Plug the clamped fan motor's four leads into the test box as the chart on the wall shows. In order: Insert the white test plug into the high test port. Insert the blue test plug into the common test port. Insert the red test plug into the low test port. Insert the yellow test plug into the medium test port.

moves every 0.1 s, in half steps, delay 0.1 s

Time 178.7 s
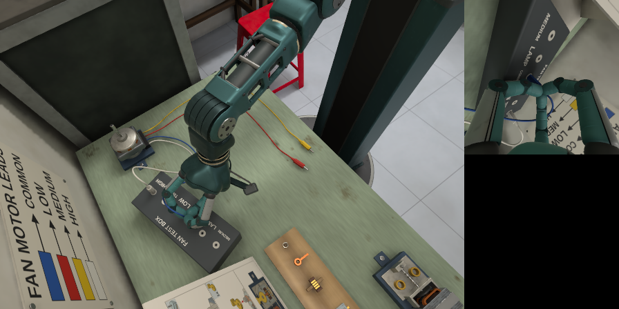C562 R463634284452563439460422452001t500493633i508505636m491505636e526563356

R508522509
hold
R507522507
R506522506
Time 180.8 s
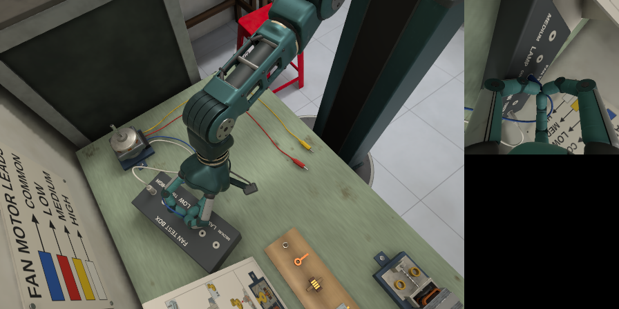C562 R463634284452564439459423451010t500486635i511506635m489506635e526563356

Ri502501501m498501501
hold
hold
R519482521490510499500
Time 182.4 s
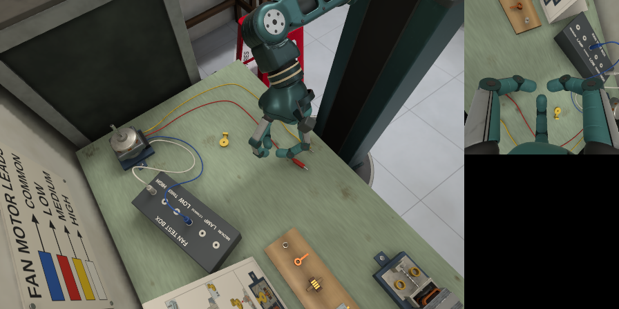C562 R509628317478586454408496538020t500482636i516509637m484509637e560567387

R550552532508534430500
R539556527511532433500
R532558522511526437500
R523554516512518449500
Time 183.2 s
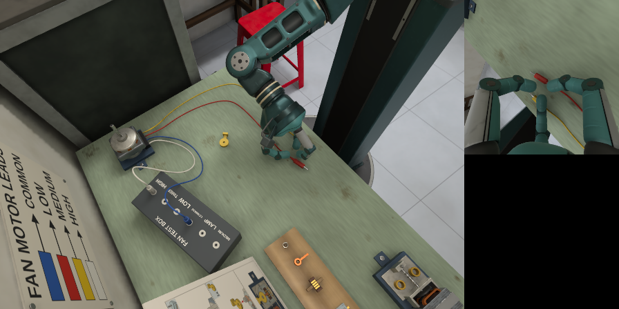C562 R524647326531588464443547567020t500482636i516509637m484509637e548569379

hold
hold
R504528492500486500500
R510550486500474500500
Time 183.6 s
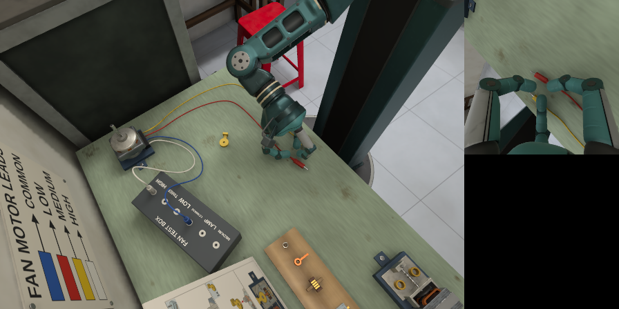C562 R524647326531588465442547566020t500482636i516509637m484509637e548569379

R507544488500480500500
R502526496500492500500
R501512502
Rt500503500i498499500m502499500
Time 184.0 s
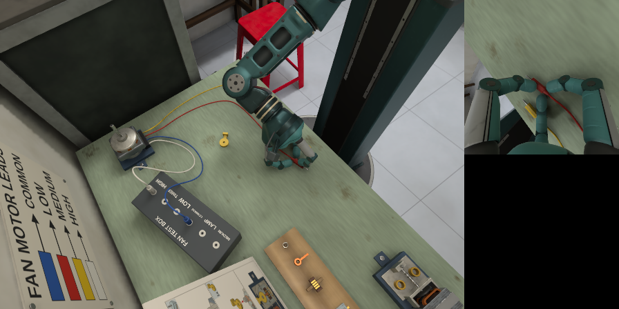C562 R525654324535588468435547559019t500482636i515509636m485509636e538568374

Rt500505500i496498501m503498501
Rm503498501
Ri496498500m504498500
Rt500504501i499500500m504498500
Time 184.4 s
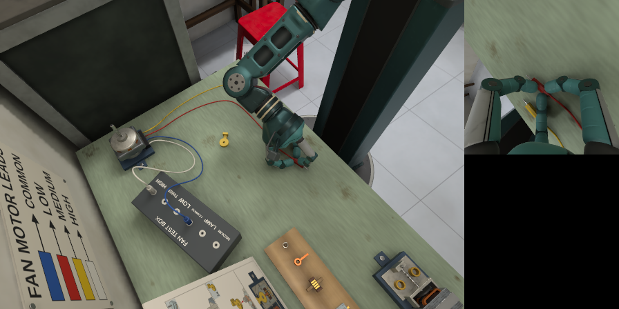C562 R525654324535588468434547559013t500484635i512507637m488507636e538568374

hold
Rt500502502m500500499
Rt500502502
hold
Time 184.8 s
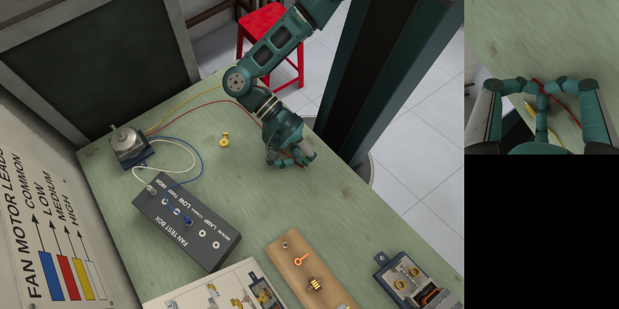C562 R525654324535588468434548559010t500487635i512507637m488507636e538568374

Rt500502502
hold
hold
Rt500502502
hold
Rt500498501i498499498m501499499
Rt500500501i495497497m504498498
Rt500501500
Ri495497497m504498498
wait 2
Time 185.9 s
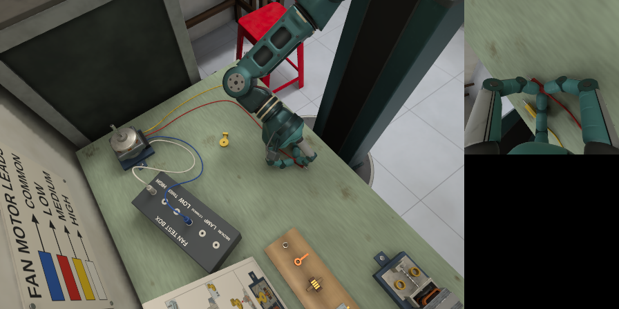C562 R525654324535588468434547559010t500486634i512507637m489507636e538568374

R503500501
R503492501
R502482499
R500476500
R500472500t500501500i497498498m503498498
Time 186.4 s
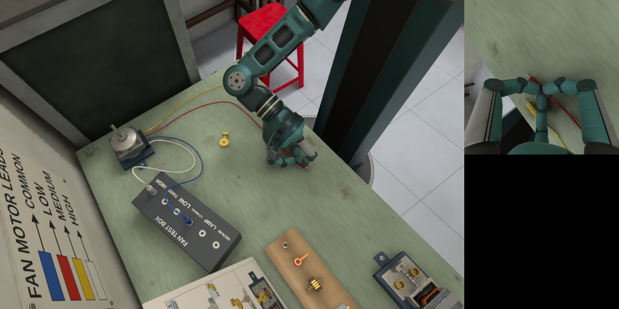C562 R525653324535588469434547559006t500488634i509505635m490506635e540568375

R500470500
R500480500
hold
hold
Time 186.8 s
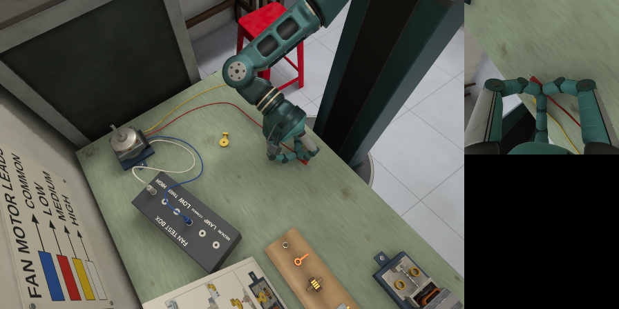C562 R526647324535588468434547559006t500488634i509505635m490506635e544569377

R500500500
hold
hold
hold
hold
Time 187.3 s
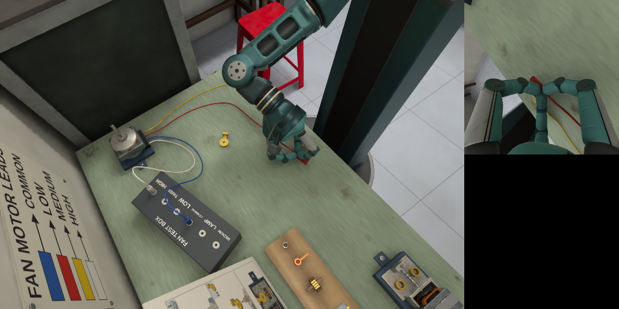C562 R526647324535588468435547559006t500488634i509505635m490506635e544569377

hold
hold
hold
hold
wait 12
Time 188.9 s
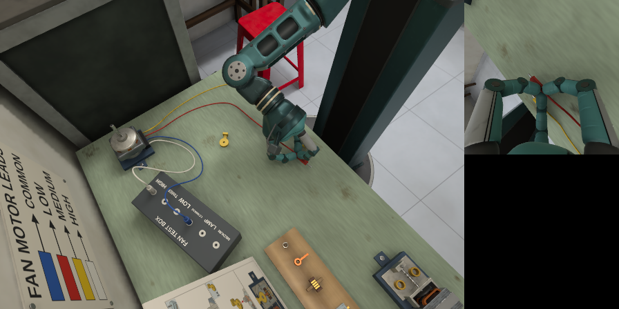C562 R526647324535588468435547559006t500488634i509505635m490506635e544569377

hold
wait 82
R498498501501502502500
R490486514497510509500
R478470529492522517500
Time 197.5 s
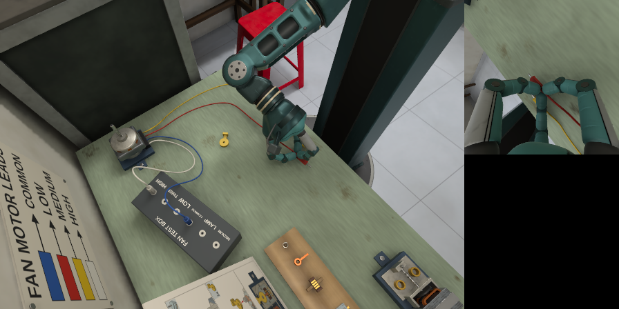C562 R525647324534589468435546560006t500488634i509505635m490506635e544569377

R461450545491538525500
R443436552492546532500
R425430550493544533500
R413434539496534534500
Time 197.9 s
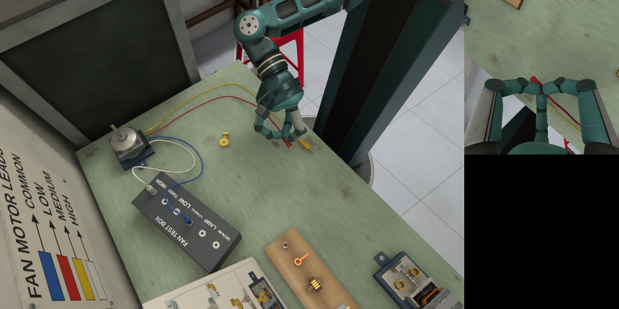C562 R515636333506590457445539574006t500488634i509505635m490506635e560568381

R407442523501516538500
R407450509507500543500
R412460498514484551500
R421468490518474556500
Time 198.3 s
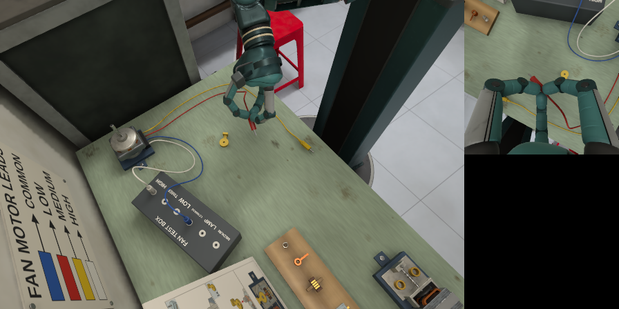C562 R495624338477588459442522579006t500488634i509505635m490506635e564567379

R428474483519468554500
R433480475520464552500
R435486467522460551500
R439494459522458548500
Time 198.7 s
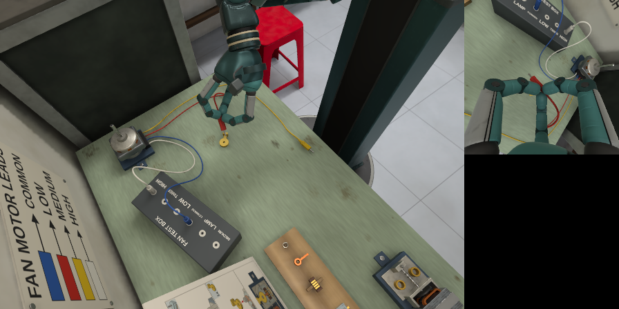C562 R480619334454580463424485563006t500488634i509505635m490506635e558568381

R446498454523458545500
R452502450523456542500
R460506443524454539500
R466512438524452537500
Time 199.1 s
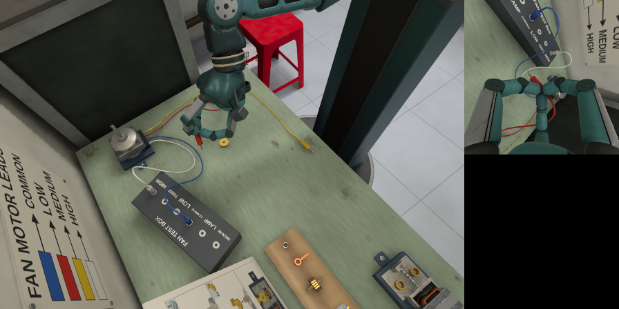C562 R468619324442570459419451532006t500488634i509505635m490506635e550569379

R471516435526450536500
R476520435527448533500
R482522430527446530500
R484526429526448528500
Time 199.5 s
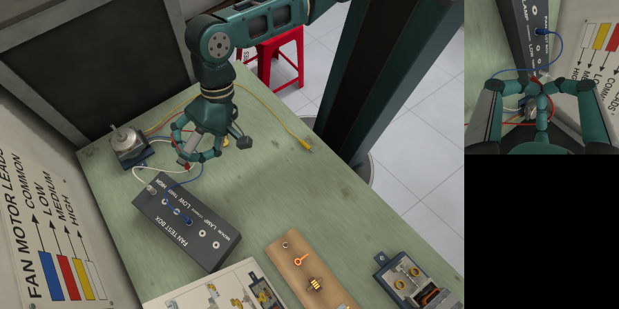C562 R462622310442564450429430492006t500488634i509505635m490506635e540568374

R486526428525450524500
R482526430527454518500
R479522439525462512500
R476516453519474507500
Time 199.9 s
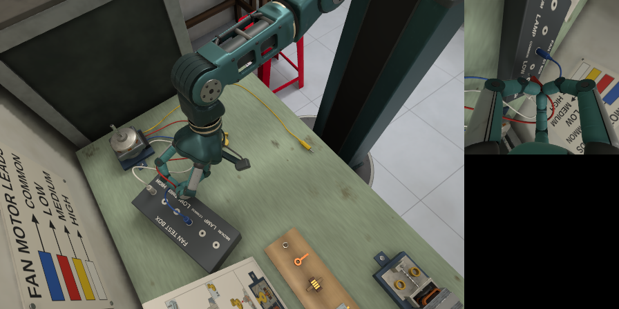C562 R459628295451565443451425457006t500488634i509505635m490506635e530566364

R482510473511486502500
R491504489506494501500
R497500499
hold
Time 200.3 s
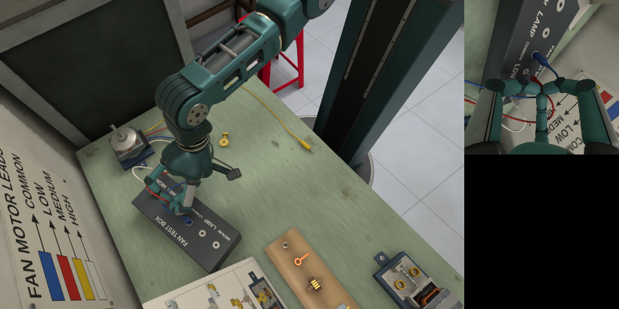C562 R456630290455569443457427446006t500488634i509505635m490506635e523562356

hold
hold
R500504500
R500508500
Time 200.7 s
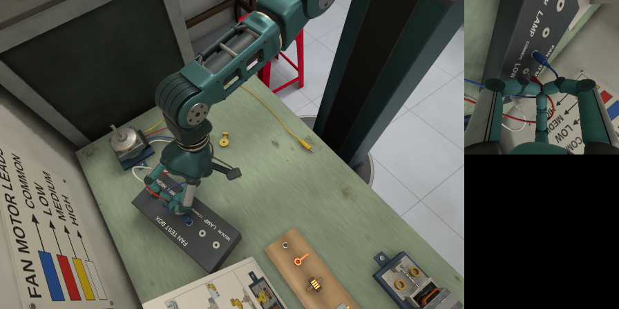C562 R456630290455569443457427447006t500488634i509505635m490506635e523562356

R500508500
R500506500
R501508502
R500508500
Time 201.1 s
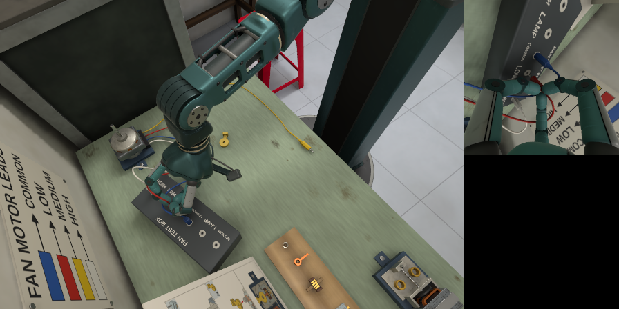C562 R456631290455568443457427447006t500488634i509505635m490506635e522562356

R500508500
R500508500
R501508502
hold
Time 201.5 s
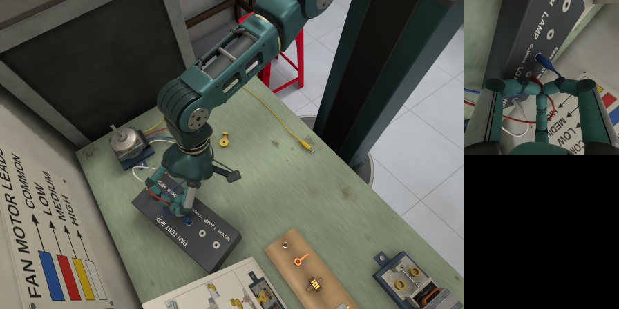C562 R456632290455568443457427447006t500489634i509505635m490506635e522561356

R503504501
hold
Rt500502500i495497497m505497497
R501508502t500505498i491495494m508495494
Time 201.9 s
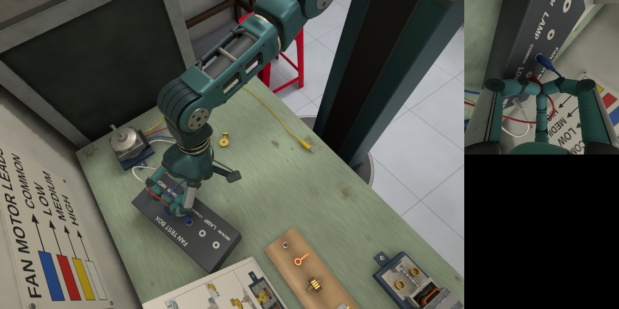C562 R456632290455568443457427447006t500489634i509505635m490506635e522561356

R501512502t500507496i488493491m511493491
R504516502m512493491
R504518502
R504520502t500503499i488493491m512493491
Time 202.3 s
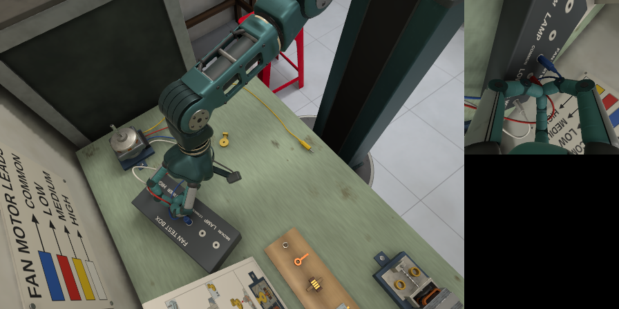C562 R456634290454568443457427447002t500493632i509505635m491505635e521561355

R504522502
R505524504
R505526504t500503499
R508522504i487493491
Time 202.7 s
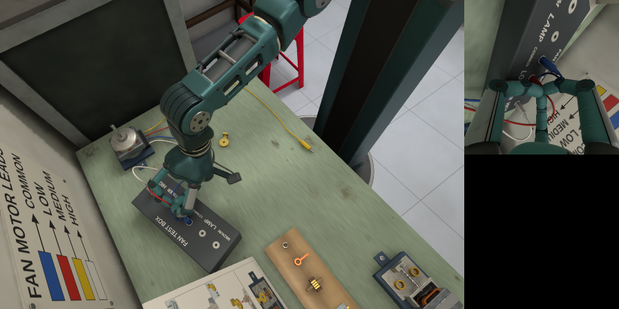C562 R456635290454568442457426448002t500494632i509505635m491505636e521561355

R512520507
R510520508
R509520506
R506520506
hold
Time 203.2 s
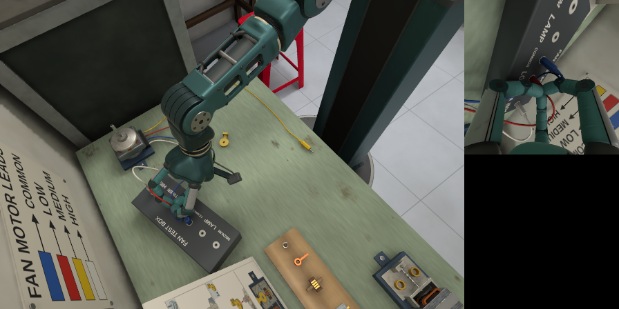C562 R456635290454567442457426448001t500494632i509505636m491505636e521561355

R505520504
hold
hold
R504514502
R501506502
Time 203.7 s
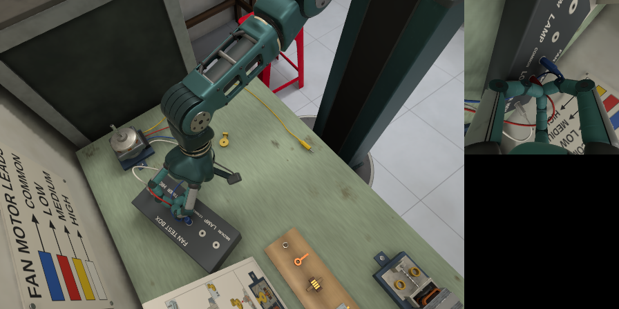C562 R456635290454567442457426448001t500494632i509505636m491505636e521561355

R500502500
R500498500t500504498m513493490
R500498500i487492490
hold
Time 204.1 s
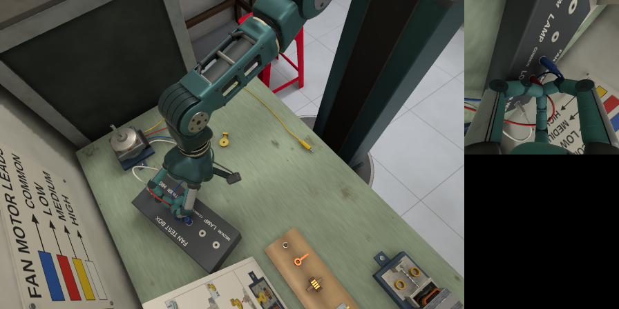C562 R456635290455569443456427447001t500494633i509505636m491505636e521561355

Ri486492489m513492489
hold
Rt500505497
hold
Rm513492489
Rt500501499i491495492m509495492
R500502500t500493502i500500497m500500497
Rt500489504i506504500m494504500
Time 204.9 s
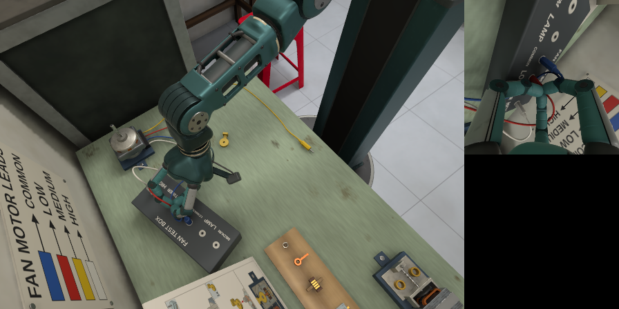C562 R456635290455569443457427447001t500493633i509505637m491505637e521561355

R501502502t500488504i508504500m492504500
R502502503t500489504i508505501m492504501
Rt500495502i506504501m497502501
R503502501t500499500
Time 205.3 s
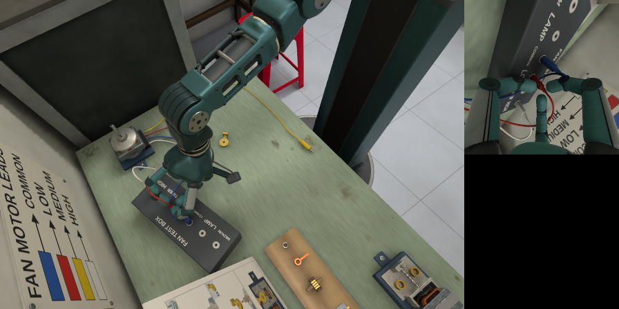C562 R455635290455568443457427447020t500481637i516509636m484509636e521561355

Rt500501500
hold
hold
R523482521489506502500t500499501
R546464544478518503500i500500501
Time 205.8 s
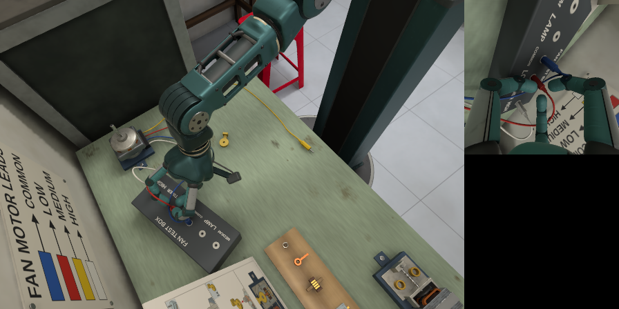C562 R456635291454568443457427447021t500482636i518510636m484509637e521561355

R579452568469536489500t500499500
R599448576464548471500i498499500
R607460578467554454500
R601474570473554446500i498499499
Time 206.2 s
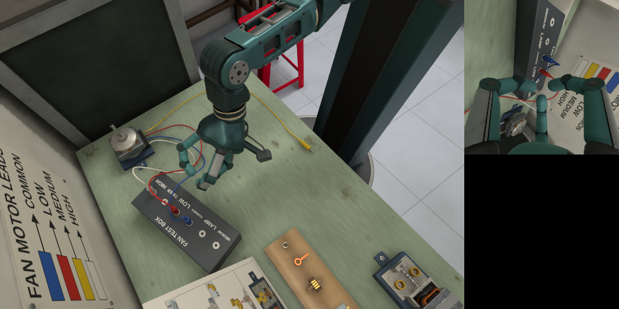C562 R473625304447563443437426477022t500481637i517510637m484509637e540568372

R596488561479552439500
R594496558484550436500
R593504556489548433500
R591510555493544432500
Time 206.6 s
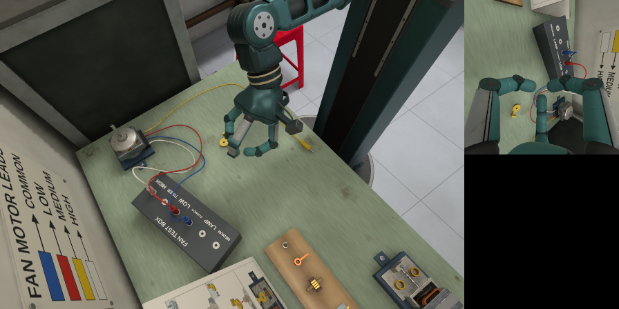C562 R493624317458577452410459514021t500481636i516509636m484509637e555568384

R588520552497542430500
R583528548500542428500
R578538545503540428500
R571546542506538429500
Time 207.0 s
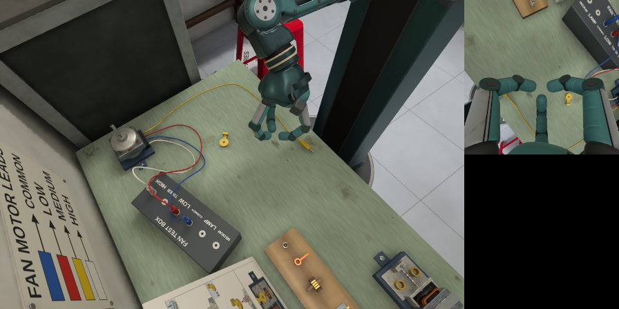C562 R512629328487590459410507544021t500481636i516509636m484509637e563567386

R567558540508534432500
R560568537508530440500
R545566528508522451500
R528556520509514463500
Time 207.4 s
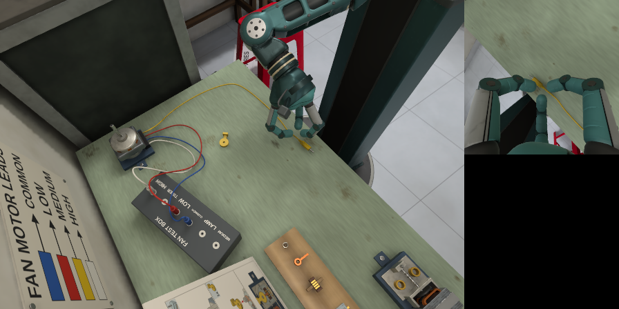C562 R527641336520590462435541564021t500481636i516509636m484509637e563567382

R511532509506506479500
R504512502
R500502500
hold
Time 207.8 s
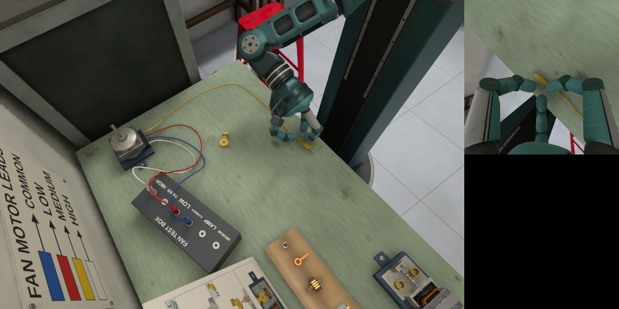C562 R529647338530588464443547568021t500481636i516509636m484509637e557568380

R500504500
R505526497
R509546492
R507542493
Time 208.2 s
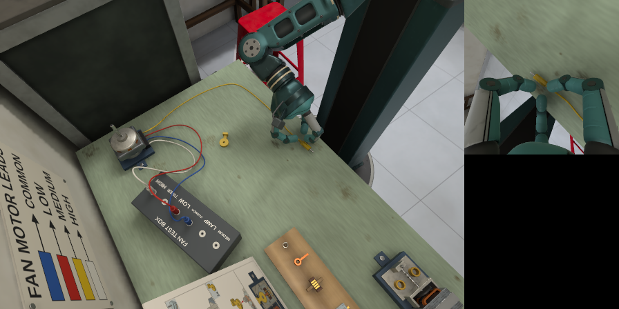C562 R530650337530588464443547568021t500481636i516509636m484509637e556568380

R502526496
R500510500
Rt500503500i498499501m502499501
Rt500505500i497498501m503498501
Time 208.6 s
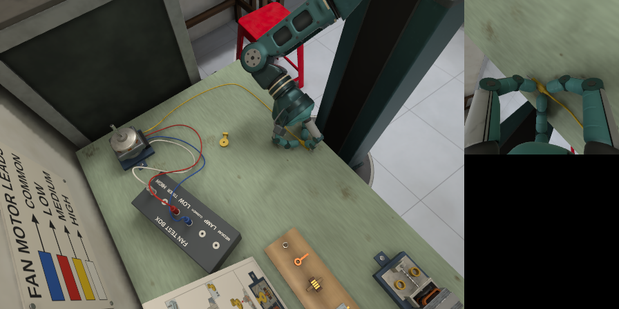C562 R531654337530588464443547568019t500481636i516509636m485509636e552568379

Ri496498501m503498501
Rt500504500i496498500m504498500
Rt500503501i496498500m504498500
Ri499500500
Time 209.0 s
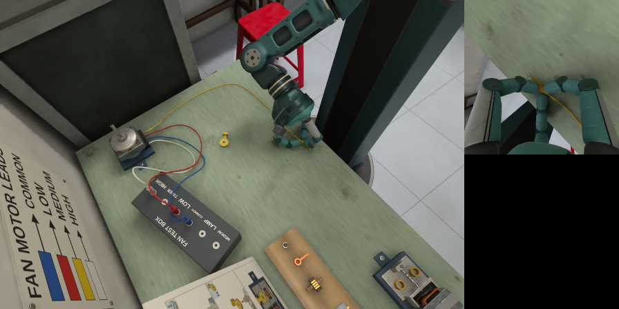C562 R531654337530588464443547567011t500485635i512507637m488507636e552568379

R500508500502500499500m501500500
Rt500503501m500500499
hold
hold
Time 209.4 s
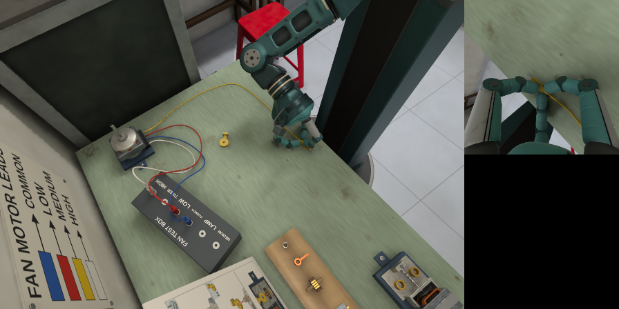C562 R531654337531588464443547567011t500485635i512507637m489507637e552568379

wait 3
Rt500499501i497498498m502499499
Rt500501499i495497496m504497497
hold
Rt500502500
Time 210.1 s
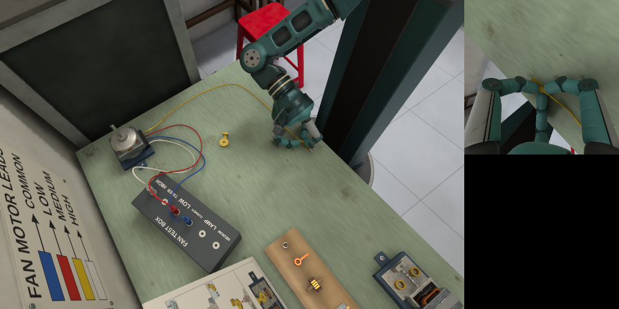C562 R531654337530588464443547567011t500485635i512507637m489506636e552568379

hold
hold
hold
R502498499
R502490499
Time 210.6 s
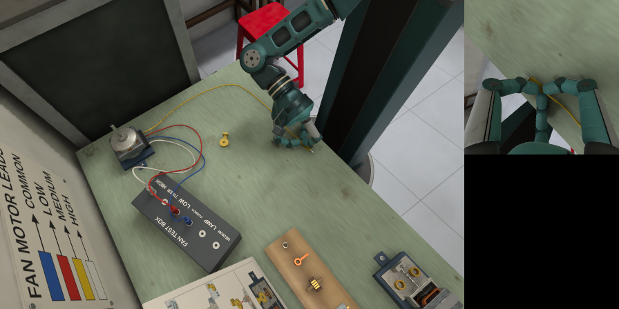C562 R531654337530588464443547568008t500486633i510506635m490506635e552568379

R502482499
R502476499
R500470500
R501470502t500501500i497498498m503498498
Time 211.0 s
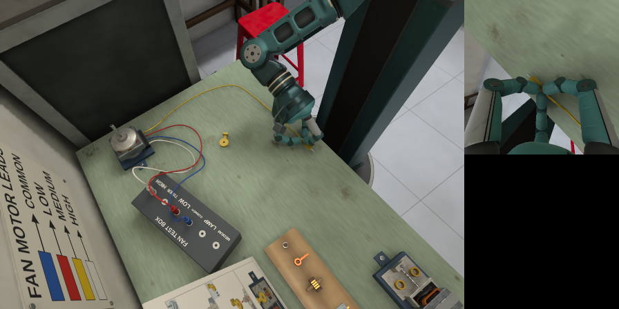C562 R531650336530588464443547568007t500487635i510506635m491505635e554568380

R501480502
hold
Rt500501500i496498498
hold
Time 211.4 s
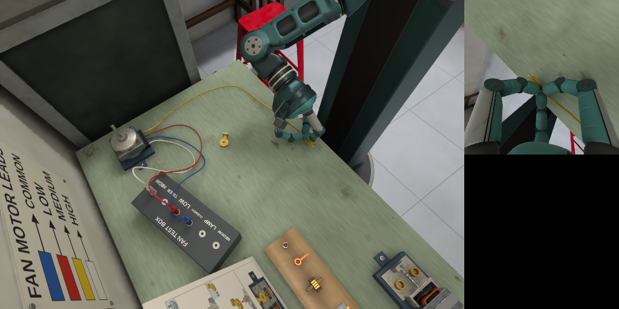C562 R531647337530588464443547568006t500487635i509505635m491505635e557568380

Rm504498498
hold
Rt500501500
hold
